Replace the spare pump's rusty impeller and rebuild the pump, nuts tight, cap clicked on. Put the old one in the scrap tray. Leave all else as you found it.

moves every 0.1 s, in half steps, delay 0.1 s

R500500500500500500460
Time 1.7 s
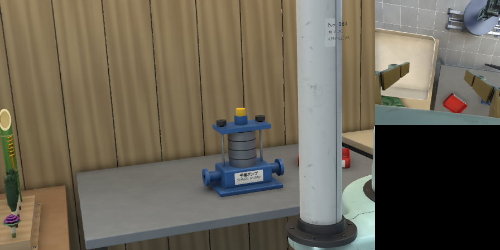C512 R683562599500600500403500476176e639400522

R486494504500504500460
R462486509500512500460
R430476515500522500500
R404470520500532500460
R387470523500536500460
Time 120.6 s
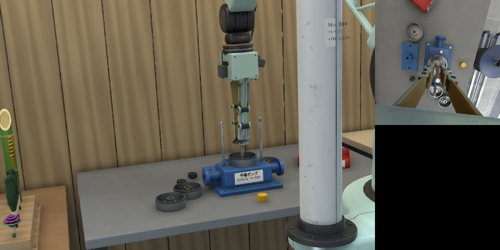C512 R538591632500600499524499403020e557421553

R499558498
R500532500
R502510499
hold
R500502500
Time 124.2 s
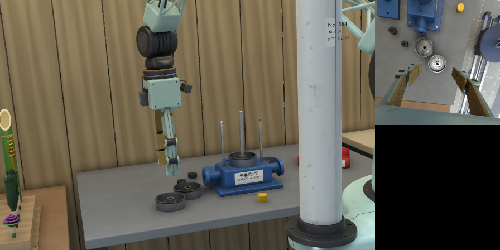C512 R481602597501600499524499403104e518423538

R503540501
R501516502
hold
hold
hold
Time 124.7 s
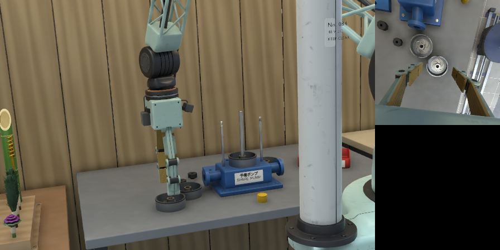C512 R481613597500600500524500403104e516429542

R501518502
R502538504
R500552504
R500550500
R500534500
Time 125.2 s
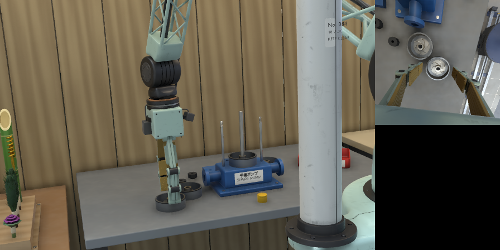C512 R482622597500600500524499403104e514436546

R502522499
R500508500
hold
R500500500
R500500500500500500471
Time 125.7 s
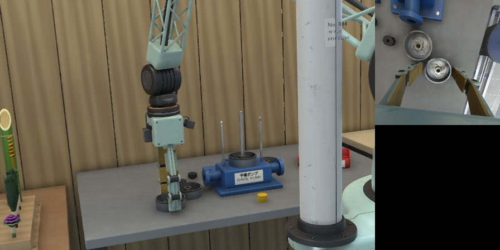C512 R482625597500600500524500403104e513438547

hold
hold
hold
hold
hold
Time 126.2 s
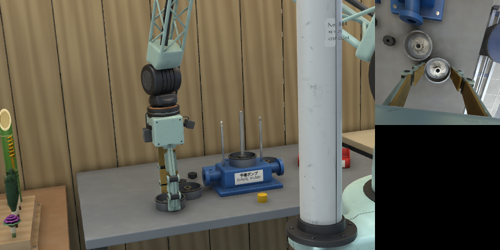C512 R481625597500600500524500403085e513438547

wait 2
R502482499
R502462499
R500428500
R501404502
R504382505
R510372507
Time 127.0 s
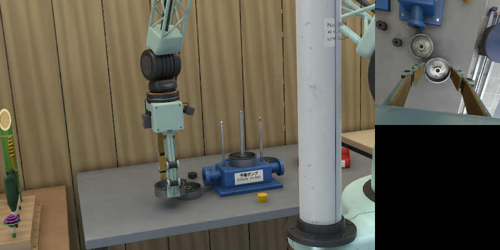C512 R482609597500600500524500403085e518424539

R516370510
R523370516
R533376524
R546384532
R562396540
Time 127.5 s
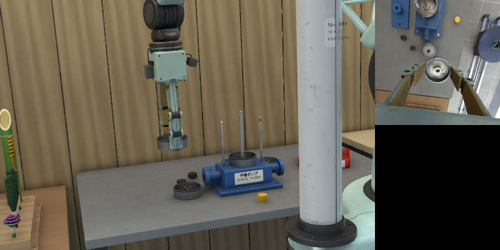C512 R488575601500600500524500403085e532406528

R575410549
R593432558
R601452566
R607476570
R609494569
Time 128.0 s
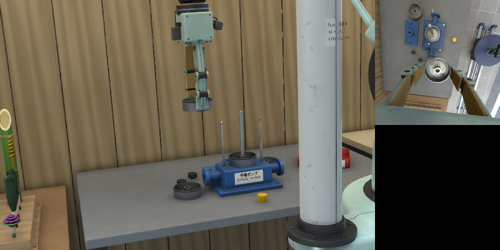C512 R508557613499600499524500403085e545400528

R608508567
R600514564
R579522552
R554530537
R528530518
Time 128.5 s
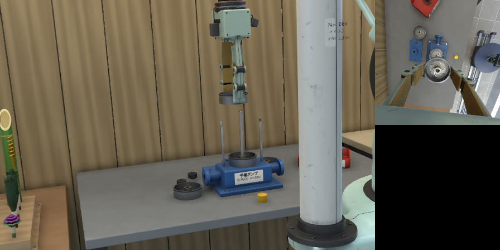C512 R534559630499600498524499403085e559405538

R509522505
R499512498
hold
hold
hold
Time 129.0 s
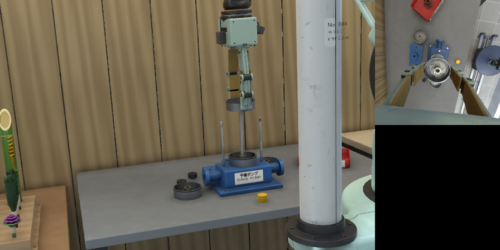C512 R538564632500600500524500403085e560408541

R498508501
R498516501
R501522502
R500528500
R500548500
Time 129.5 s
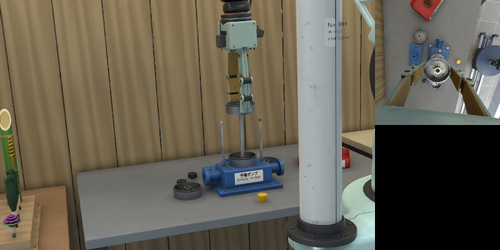C512 R538567632500600500524500403085e559409543

R500574500
R500592500
R500598500
R501592497
R502582499
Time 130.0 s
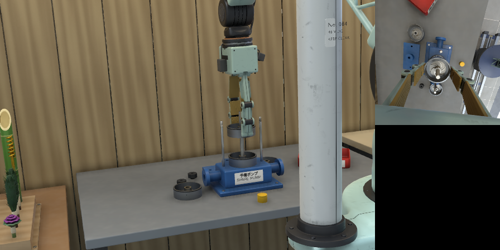C512 R538587632500600499524499403085e557419551

R500556500
R500532500
R499508498
hold
hold
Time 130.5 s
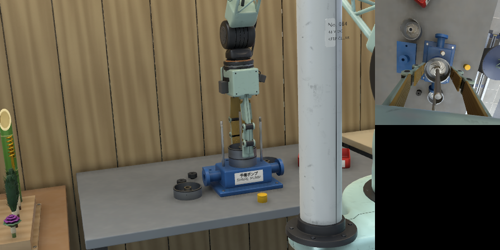C512 R538600632500600500524500403085e556426557

R500502500500500500517
hold
hold
hold
R500486500
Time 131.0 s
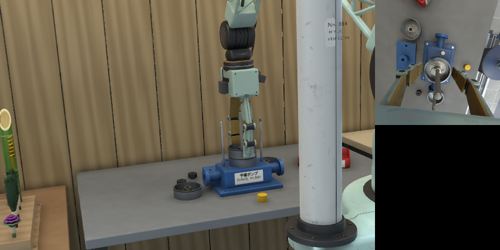C512 R538600632500600500524500403102e556426557

R500458500
R500422500
R500392500
R500380500
R500380500
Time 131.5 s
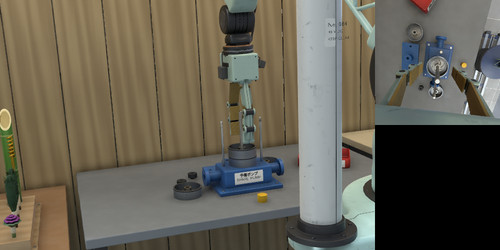C512 R538586632500600501524501403102e557418550

R503400507
R510426517
R525454544497500499503
R544472577
R558492603498500501500
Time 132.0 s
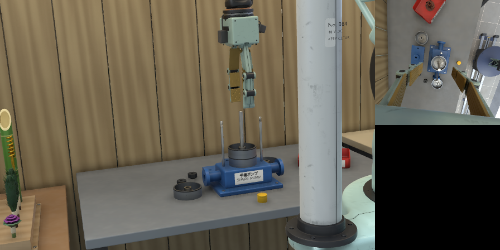C512 R540562636500600501524501403102e561409542

R567510612
R565538607
R557568595
R548596579
R535616561
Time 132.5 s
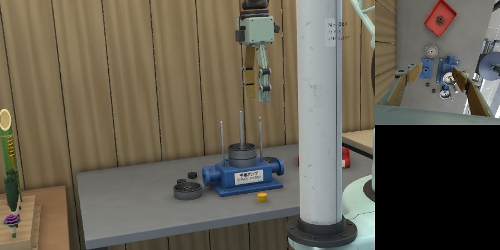C512 R557570664499600498524498403105e571432564

R526628543
R517634527
R510630517
R504620509
R502592504
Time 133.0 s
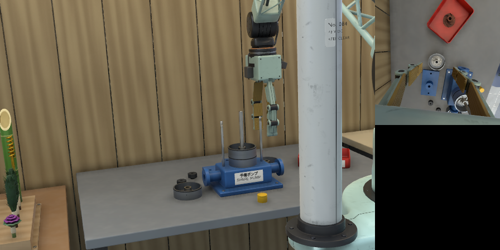C512 R562599672500600498524498403105e572451575

R501560502
R500528500
R502510499
hold
hold
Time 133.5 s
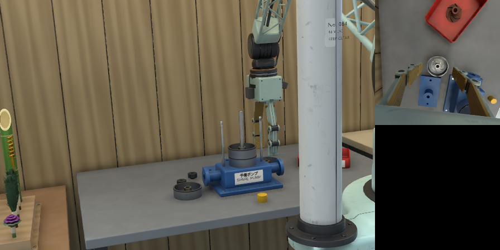C512 R562613673500600500524500403105e572458578

hold
R500518500
R500538500
R500552500
R500548500
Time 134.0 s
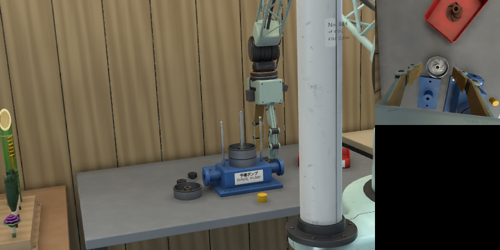C512 R562618673500600499524500403105e572462580

R500536500
R500524500
R500508500
hold
hold
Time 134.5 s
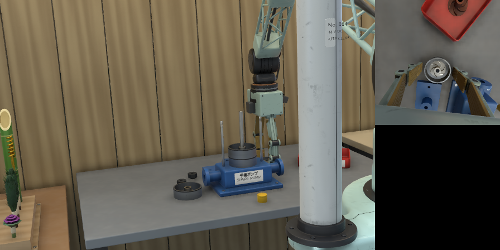C512 R562625673500600500524500403105e571466582

R500500500500500500470
hold
hold
hold
hold
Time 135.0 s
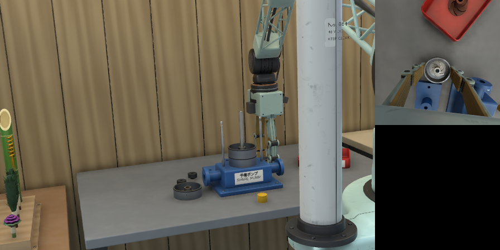C512 R562625673500600500524500403085e571466582

hold
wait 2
R500482500
R500460500
R500426500
R500402500
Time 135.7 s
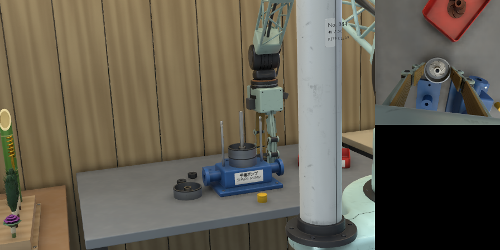C512 R562619673500600500524500403085e571463581

R498380496
R494370492
R491368486
R489370481
R482370471
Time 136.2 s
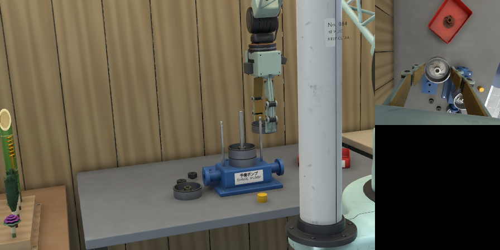C512 R561585670500600501524501403085e572439569

R475376461
R466390445
R460408433
R451438417
R444462407
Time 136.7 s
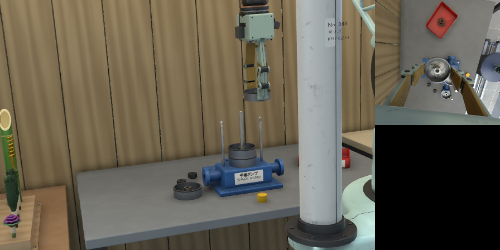C512 R551559655500600502524502403085e568417552

R441488400
R441504400
R453518418
R468528444
R485528472
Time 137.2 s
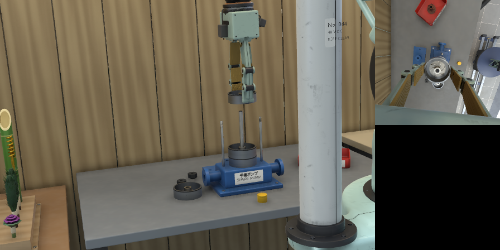C512 R539560634501600502524502403085e561406540

R493522490
hold
R500504500
hold
hold
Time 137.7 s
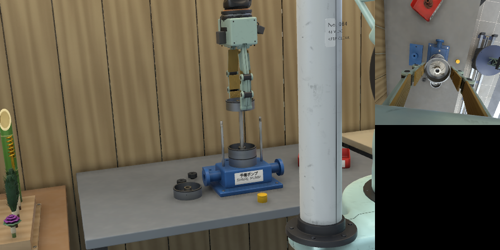C512 R538564632500600500524500403085e560408541

R500508500
R501516502
R501526502
R500534500
R500558500
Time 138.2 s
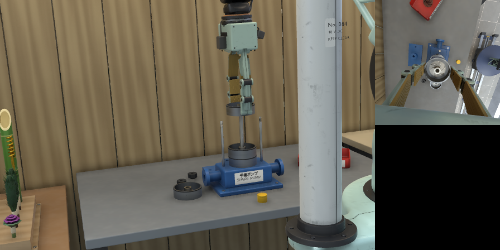C512 R538570632500600499524499403085e559410544

R500584500
R500598500
R499592498
R501564497
R502536499
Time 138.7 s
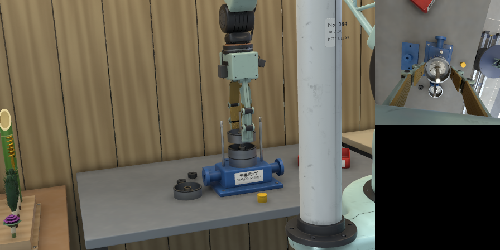C512 R538591632500600499524499403085e557420552

R500510500
hold
hold
hold
R500502500500500500517
hold
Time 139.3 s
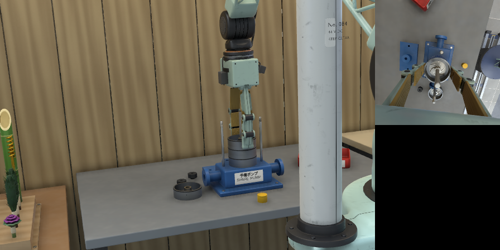C512 R538593632500600500524500403085e557422554

hold
hold
hold
hold
R500496500
R500474500
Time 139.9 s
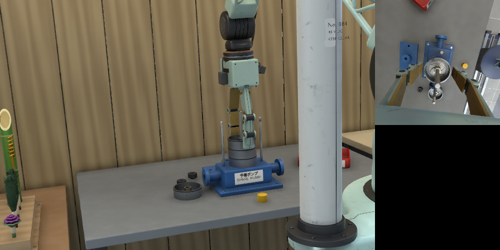C512 R538593632500600500524500403102e557422554

R500446500
R500412500
R500392500
R500396500
R495414498
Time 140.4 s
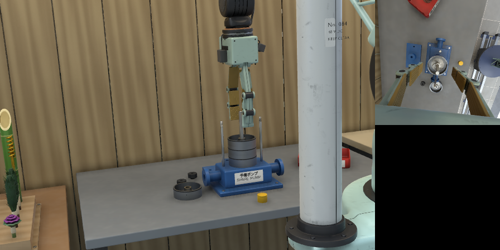C512 R538571632500600501524501403102e559411544

R477440493
R450456483497500499503
R419474473
R394492465
R386510462500500500500
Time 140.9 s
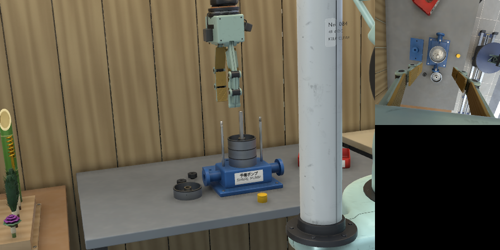C512 R522561627500600500524500403105e552406537

R388532463
R403562467
R419588473
R442610480
R458618486
